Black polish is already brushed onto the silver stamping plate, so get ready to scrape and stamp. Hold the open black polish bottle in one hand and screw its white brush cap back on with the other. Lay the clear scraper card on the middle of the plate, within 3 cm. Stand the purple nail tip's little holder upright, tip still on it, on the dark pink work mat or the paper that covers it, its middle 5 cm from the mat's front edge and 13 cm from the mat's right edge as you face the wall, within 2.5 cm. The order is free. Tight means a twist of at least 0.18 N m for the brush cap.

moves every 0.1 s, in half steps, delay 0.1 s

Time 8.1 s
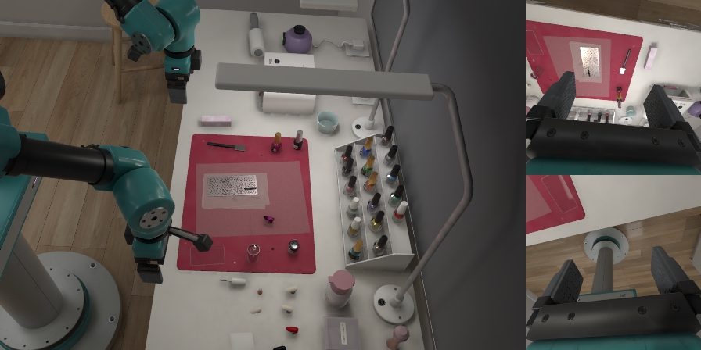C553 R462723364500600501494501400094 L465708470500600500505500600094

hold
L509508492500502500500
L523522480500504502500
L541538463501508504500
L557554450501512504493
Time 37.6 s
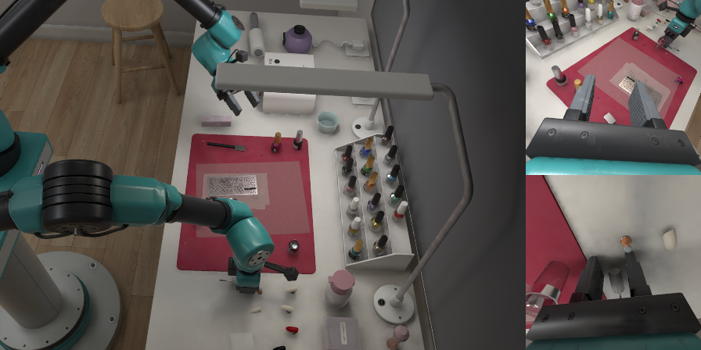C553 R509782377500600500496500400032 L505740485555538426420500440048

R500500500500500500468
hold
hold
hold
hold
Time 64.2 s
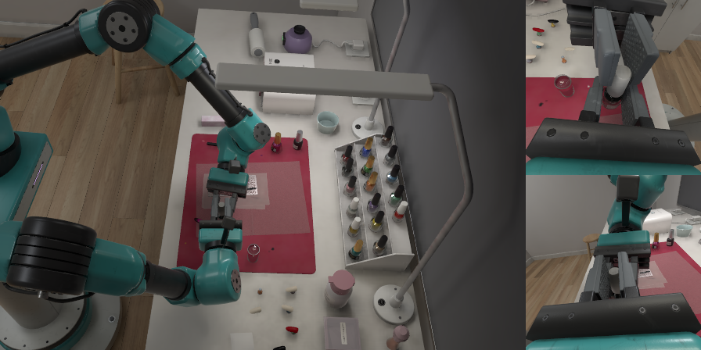C553 R491739409506492600600500494016 L492753406493538408400500508027

R502500502500544500500 L502500502502454500500
R500500502500546500500 L502500500500454500500
R502500502500546500500 L504500499500454500500
R502500502500546500500 L504500501500454500500
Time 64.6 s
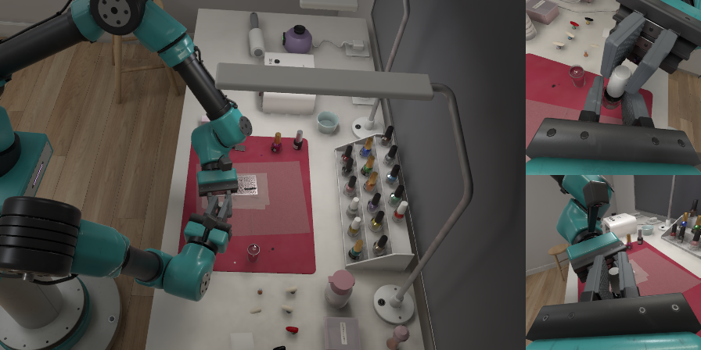C553 R492739409539493592592500461016 L492753406525538411404500473027

R502500502500536500500 L502502502502464500500
R500500502502524500500 L502502502500476502500
R500500500502512500500 L502500500500488502500
L502500500
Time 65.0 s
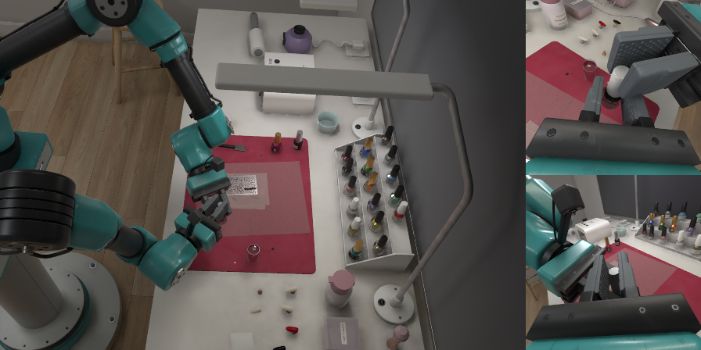C553 R492740408560493580580500440016 L492754407546539420413500451027

R500498500 L502500500
hold
hold
hold
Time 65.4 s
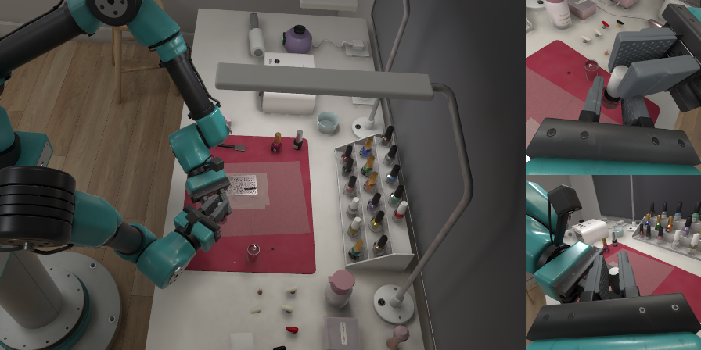C553 R492740408560493580580500440016 L492754407546539420413501450027

R500498500500500498510
R500498500500500498508
hold
hold
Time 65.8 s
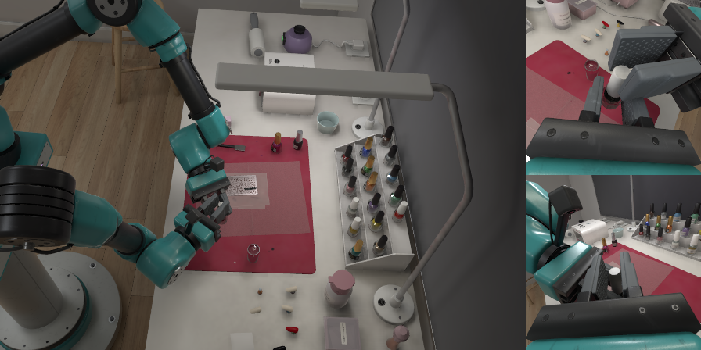C553 R492740408560493579580499440024 L493754407546539420413500450027

hold
R500500502500486500500 L500498498500514498500
R498500502500466500500 L497498496498534498500
R500500498500452500500 L498500498498548500500
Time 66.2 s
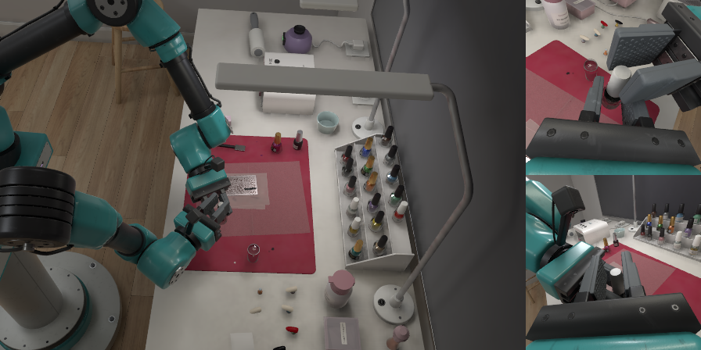C553 R492739409554492584584499446024 L492753407540538417410501457027

R498500498500444500500 L498500498500556502500
R498500498500440500500 L498500498502560502500
R497500496500432500500 L498500498502568500500
R497500496500426500500 L496502499500574500500
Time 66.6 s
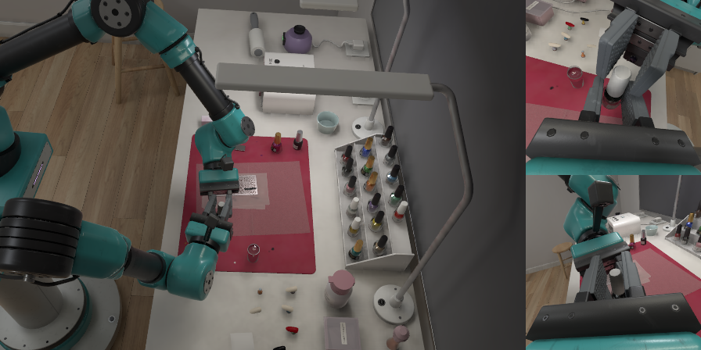C553 R492739409515492599599499485024 L492753407502538408400500498027

R497502496498424500500 L496502499500576502500
R495504497498426500500 L496502499500574502500
R497504496498442500500 L496500499500556502500
R498502498500466502476 L496500501498532500500
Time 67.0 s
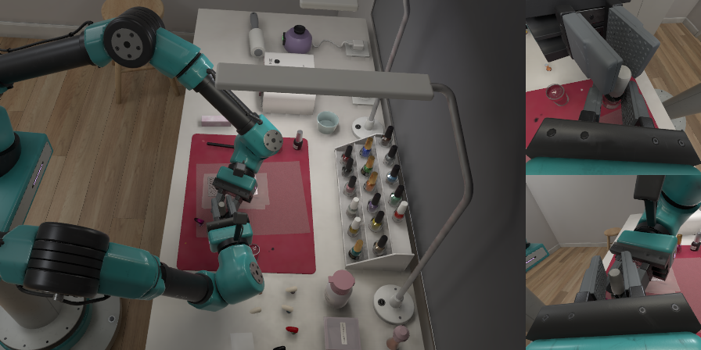C553 R491739409462493592592499538024 L491754407453539421414499550027

R500500498500484502500 L498500498498516500500
R500500498500494500500 L500500498
hold
hold
